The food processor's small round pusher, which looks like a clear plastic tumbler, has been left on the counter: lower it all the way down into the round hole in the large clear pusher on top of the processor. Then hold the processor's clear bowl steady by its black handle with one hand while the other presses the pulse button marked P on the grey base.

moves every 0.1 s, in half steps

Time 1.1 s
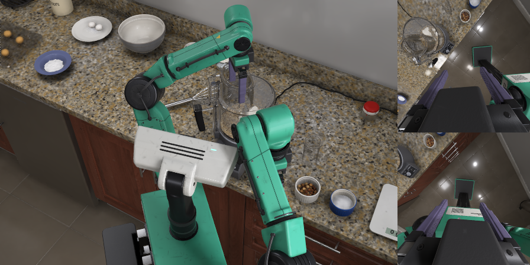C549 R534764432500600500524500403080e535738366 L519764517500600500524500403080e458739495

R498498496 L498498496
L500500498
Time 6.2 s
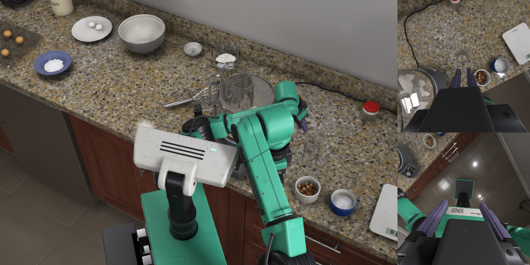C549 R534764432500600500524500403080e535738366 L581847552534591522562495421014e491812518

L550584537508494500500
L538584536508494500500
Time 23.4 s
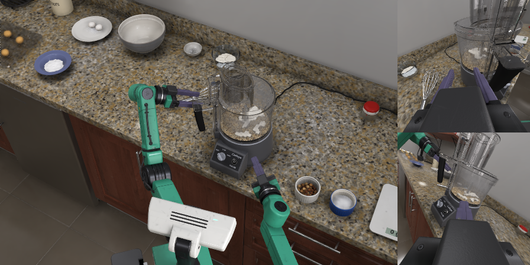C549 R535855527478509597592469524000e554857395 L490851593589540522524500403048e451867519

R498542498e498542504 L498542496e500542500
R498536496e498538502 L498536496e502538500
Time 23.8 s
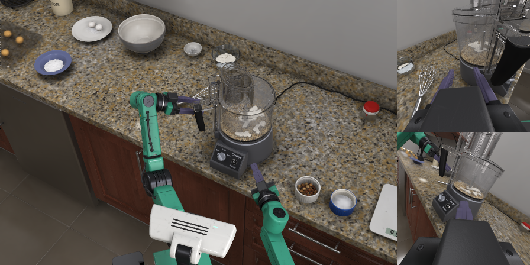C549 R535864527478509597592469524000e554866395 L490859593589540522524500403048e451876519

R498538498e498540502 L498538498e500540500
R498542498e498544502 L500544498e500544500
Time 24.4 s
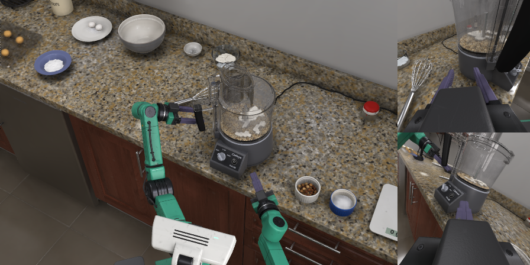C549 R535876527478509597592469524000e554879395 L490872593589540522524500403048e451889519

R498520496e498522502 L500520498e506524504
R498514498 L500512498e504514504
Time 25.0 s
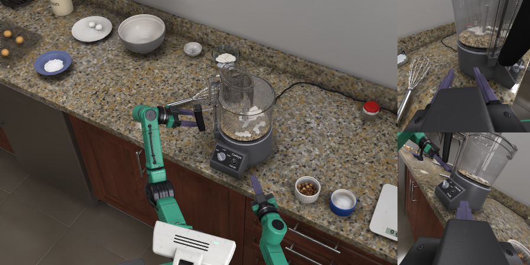C549 R535880527478509597592469524000e554882395 L490876593589540522524500403048e452893519

hold
L505500478502498496500
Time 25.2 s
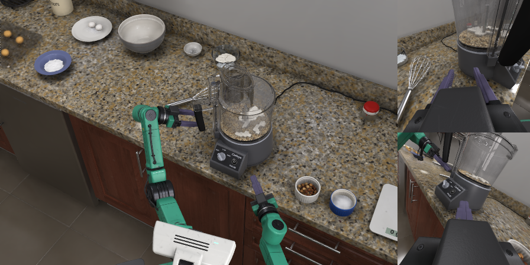C549 R535881527478509597592469524000e554882395 L491876593589540523525500403048e452893519

L513498451504500492500
L522498427503502486500e460574460
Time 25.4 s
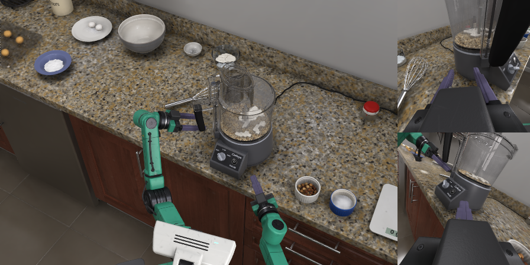C549 R535881527478509597592469524000e554882395 L492876587590536524525501403048e449899517

L529498414503502482500e463580452
L542500432503502482500e484566461
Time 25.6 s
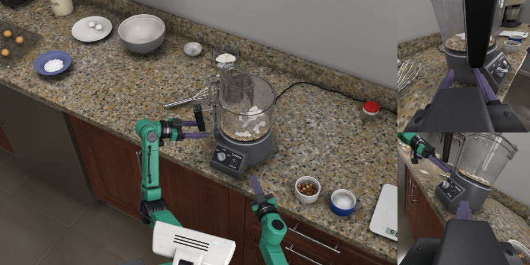C549 R535881527478509597592469524000e554882395 L496876578592530525526500403048e445908511

L552500461503504484500
L545500485503504490500
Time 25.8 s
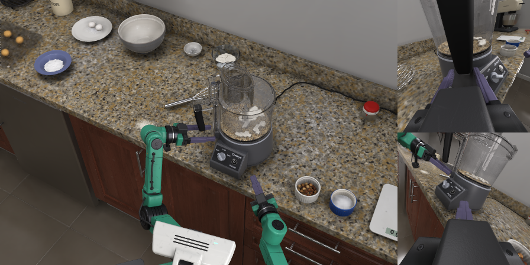C549 R535881527478509597592469524000e554882395 L502876576594525524525500403048e445913509

R498500498 L532498498502502494500
L514498499
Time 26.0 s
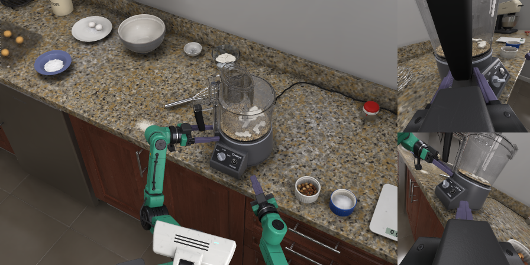C549 R535881527478509597592469524000e554882395 L505876576594524524524500403048e445914508

hold
L498496496502500498500
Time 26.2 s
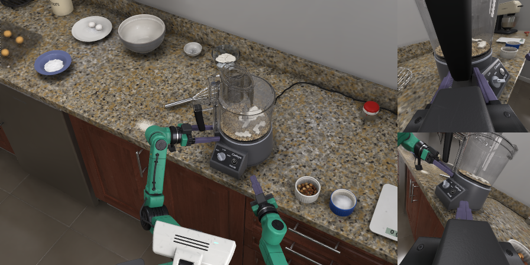C549 R535881527478509597592469524000e554883395 L505876576594523524524500403048e445914508

L500496498502500498460
L500498498500500500460
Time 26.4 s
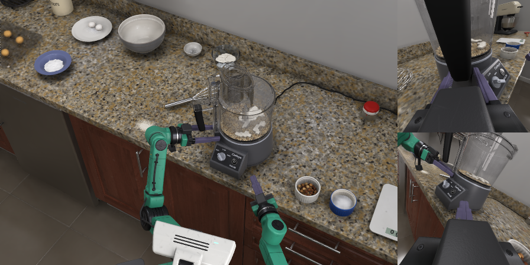C549 R535881527478509597592469524000e554883395 L505876576594523524524501403048e445914508

L498498498500500500460
L498498496500500500474
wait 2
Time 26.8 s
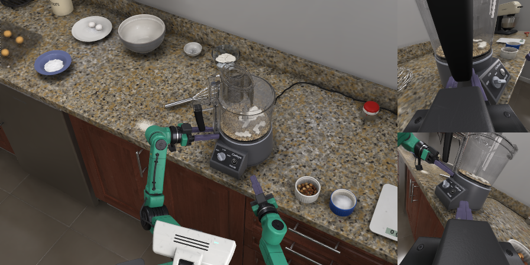C549 R535881527478509597592469524000e554883395 L505876576594523524524500403026e445914508

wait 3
L500494494
L502490492
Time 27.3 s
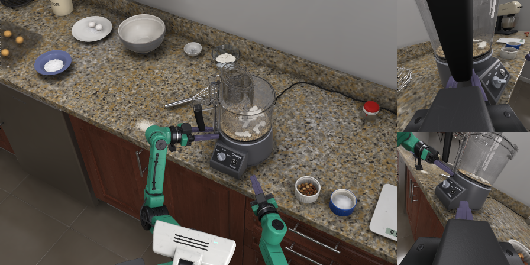C549 R535881527478510597592469524000e554883395 L505876576594523524524500403026e445914508

L503488490
L507486486
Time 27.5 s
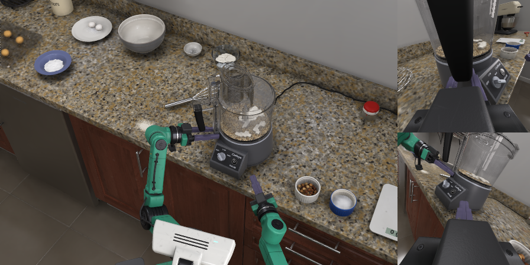C549 R535881528478510597592469524000e554883395 L505876576594523524524500403026e445914508

L507486482
L509486477500496500500
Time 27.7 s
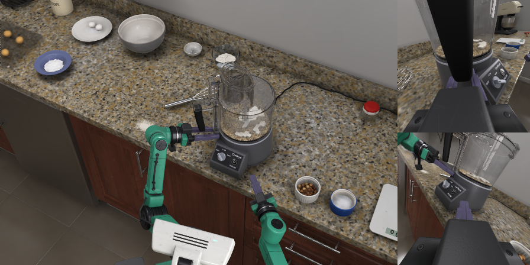C549 R534881528478510597592469524000e554883395 L505876576594523524525500403026e445914508

L508486471500494500500
L510486469502494498500
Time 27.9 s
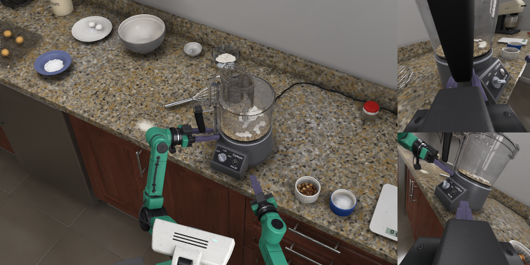C549 R535881528478510597592469524000e554883395 L505876575593524527528500404026e444915507

R500496492 L510486467502496498500
L512486467502496498500
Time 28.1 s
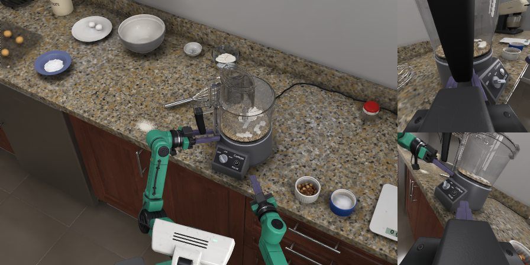C549 R534881528478510597592469524000e554883395 L505876573592524530531500405026e443917506

L512486467502498498500
L514486467502498498500e504514494
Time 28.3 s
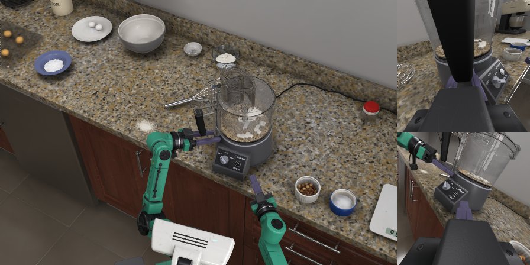C549 R534881528478510597592469524000e554883395 L506876572591524533534500406026e443918504

L516486465502500498500
L516486465502500498500
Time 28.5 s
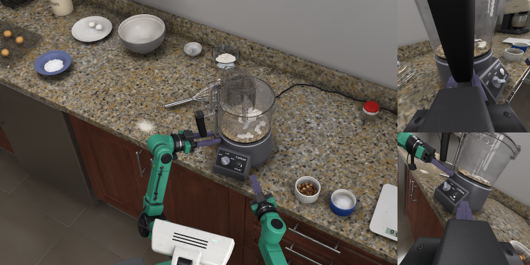C549 R534881528478510597592469524000e554883395 L506876570590524536537500407026e443919503

L518486463502502498500
L518486465502502496500
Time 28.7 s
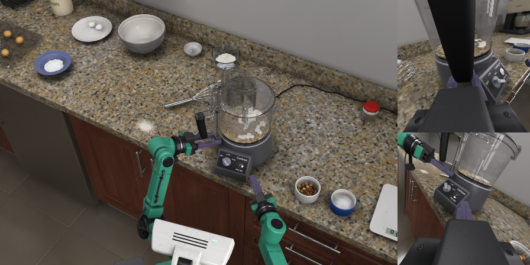C549 R534881528478510597592469524000e554883395 L506876569589524538539500408026e442920502

L520486463502504496500
L520486463502504498500
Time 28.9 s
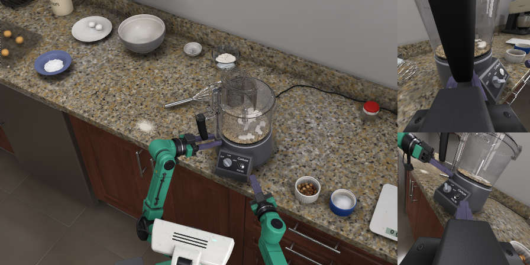C549 R534881528478510597592469524000e554883395 L506876568588524541542500409026e442921501

L522486461502504498500
L522486463502506498500
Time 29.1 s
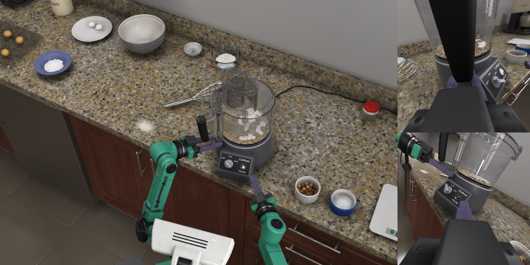C549 R534881528478510597592469524000e554883395 L507876566587524543544500410026e441922500

L524486463502506498500
L524486461504506498500
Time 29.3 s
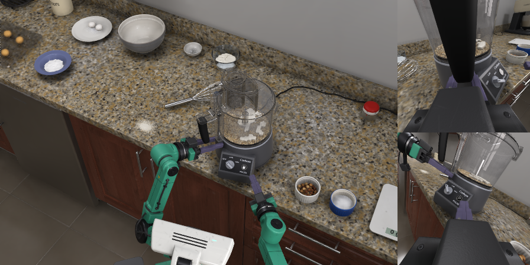C549 R534881528478510597592469524000e554883395 L507876565586524545547500411026e441923499

R503496490 L526486460504506496500
L526486462504506496500
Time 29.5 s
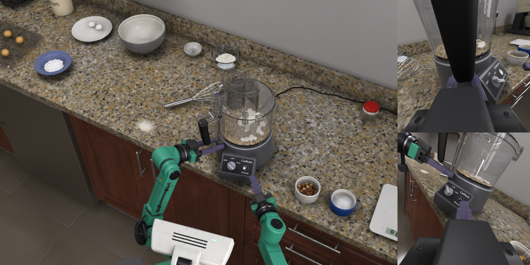C549 R534881528478510597592469524000e554883395 L508876563585524548549500413026e440923497

L528488464502508498500
L526488466502510498500
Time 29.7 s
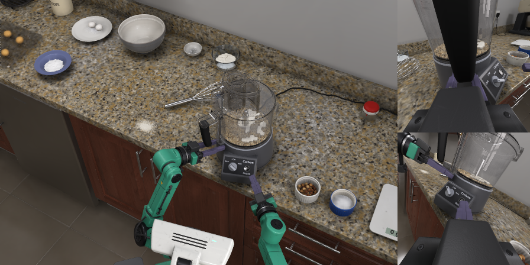C549 R534881528478510597592469524000e554883395 L509876562584524549551500414027e440924496

L519492475
L513496479e510506501
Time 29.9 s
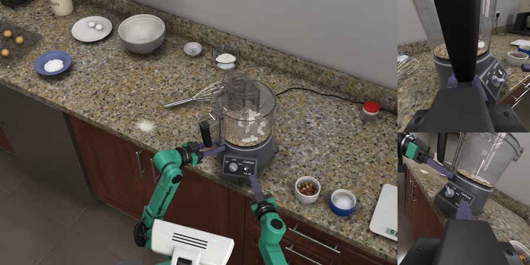C549 R534881528478510597592469524000e554883395 L509876561584523549550500414027e440924496

L511496481e510506503
Le508504504
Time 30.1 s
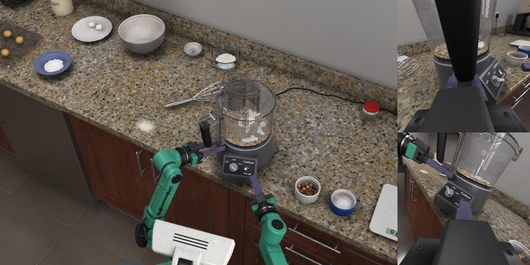C549 R535881527478510597592469524000e554883395 L509876561584523549550500413027e441925496

L513496481
hold
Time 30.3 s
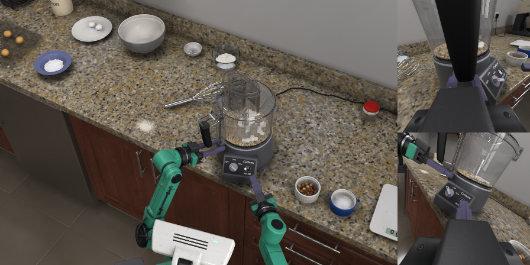C549 R534881528478510597592469524000e554883395 L509876561584523549550500413027e441925496

R502496494 L513496481502510500538
hold
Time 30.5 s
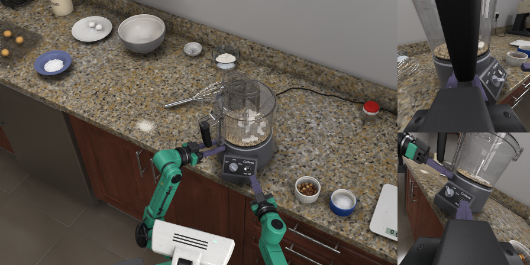C549 R534881528478510597592469524000e554883395 L509876561584523549550500413027e441925496

hold
hold
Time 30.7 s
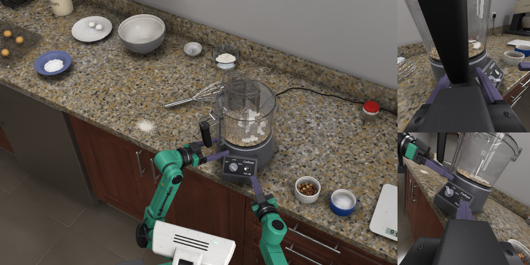C549 R535880527478509597592469524000e554883395 L511876559586523546548500412065e441925496

L500498496
hold
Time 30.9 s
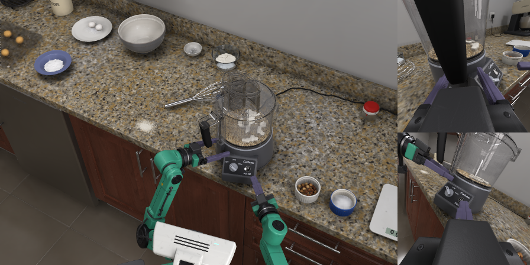C549 R535881527478509597592469524000e554882395 L510876559586523545547500412065e441925496

R496500500 L496496500500502500500
R500498496 L492486494496500508500
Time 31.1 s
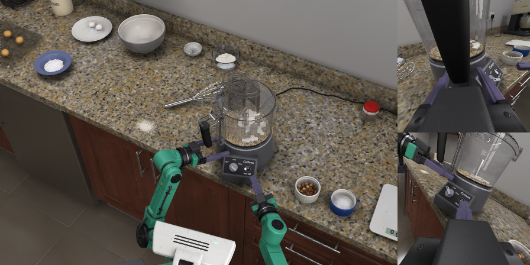C549 R535881527478509597592469524000e554883395 L510875559586524545546500411065e441925496

L485474491491498517500
L477460489487498523500
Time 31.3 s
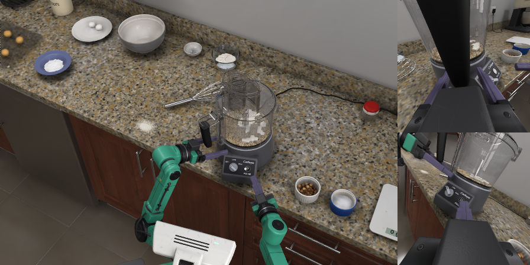C549 R535881527478509597592469524000e554883395 L508872559584532545547500412065e440920500

R498498498 L471452490484496529500
L467448488482496533500
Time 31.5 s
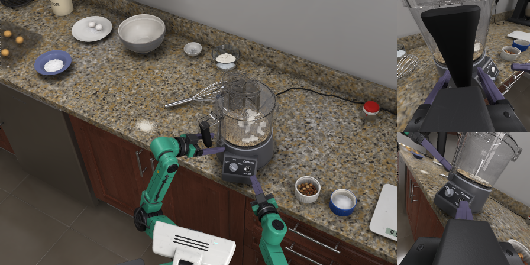C549 R535881527478509597592469524000e554883395 L506868558580541544548500412065e440912506

L469448486484496533500e515404551
R498498496 L475456485485496527500e512418533
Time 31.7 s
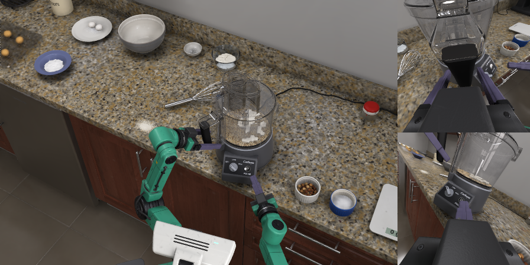C549 R535881527478509597592469524000e554883395 L502862556572555541549500413065e442901512

L481468489489496519500e515438523
L490482495495498510500e513468513
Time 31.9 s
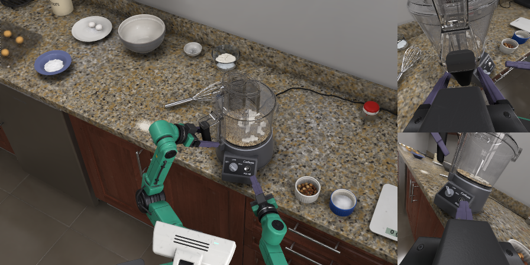C549 R535881527478509597592469524000e554883395 L500859555569561539550500413065e443894515

Le504490504
L498498498
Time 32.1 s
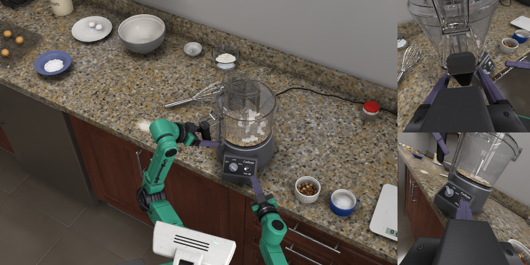C549 R535881527478509597592469524000e554883395 L500859556568562539550500413065e444892515

hold
R498498498 L498498496500500500460
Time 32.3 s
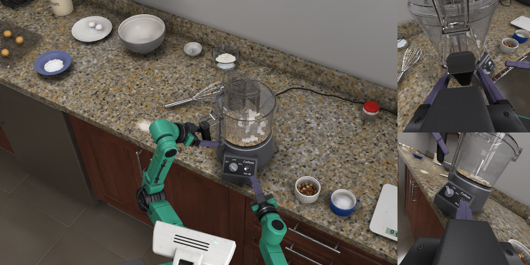C549 R535881527478509597592469524000e554883395 L500859555568562539550500414065e444893515

R496498504 L500498496500500500460
R493500512 L500498496500500500460e494500496
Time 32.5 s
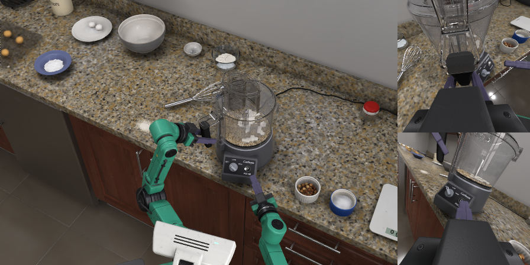C549 R534881528478509597592469524000e554883396 L500859555568562539550500413028e444893515

R487502521502498498500 L500498496500500500469e494500496
R485504527 L498498498e496498498
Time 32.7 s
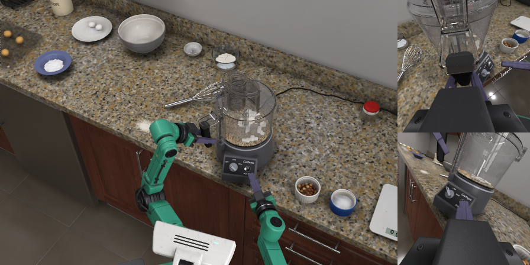C549 R533881531477509597591468525000e552883398 L500859555568562540550500414028e443892515

R486504529502500498500
R485504527502500498500
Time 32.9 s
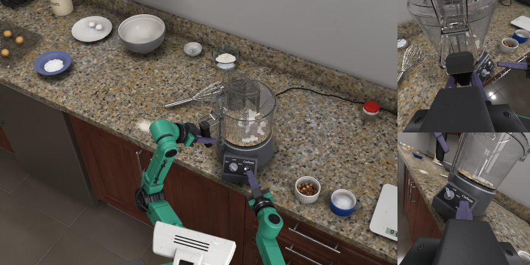C549 R532882534477509597591468525000e550884402 L500859555568562540550500414028e443892515

R487502523502500498500
R491502517
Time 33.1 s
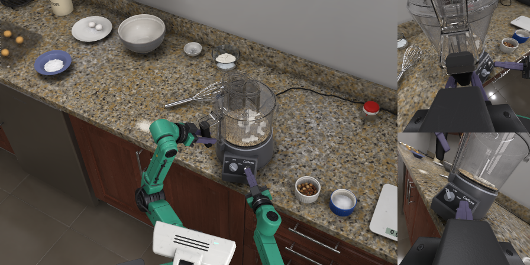C549 R530882537476508597591467525000e548884405 L500859555568562540550500414028e443892515

R495506512
R499510512
